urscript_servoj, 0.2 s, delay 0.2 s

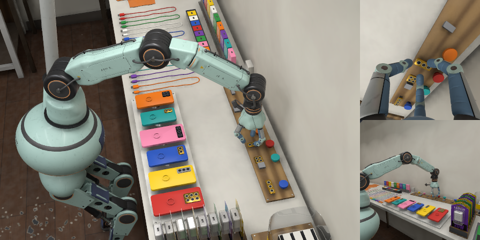R joints 19 52 58 3 61 -21, 596 -213 51, -1 0 -100, 100 0 -1, 36, tips 0 -26 147, 22 13 147, -22 13 146. Torso joints 243. Base. Camera 210 -1424 1458, 8 69 -72, 98 -17 -6
servoj([0.3301, 0.9055, 1.0191, 0.0562, 1.0715, -0.3583])
rq_move(191)
set_thumb([0.000, -0.026, 0.147])
set_index([0.022, 0.013, 0.147])
set_middle([-0.022, 0.013, 0.146])
set_torso([0.243])
set_base([0.000, 0.000, 0.0000])

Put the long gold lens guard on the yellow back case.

servoj([0.3321, 0.9402, 1.0103, 0.0573, 1.0457, -0.3620])
rq_move(205)
set_thumb([0.000, -0.019, 0.147])
set_index([0.018, 0.010, 0.147])
set_middle([-0.018, 0.010, 0.146])
set_base([0.000, 0.000, -0.0001])
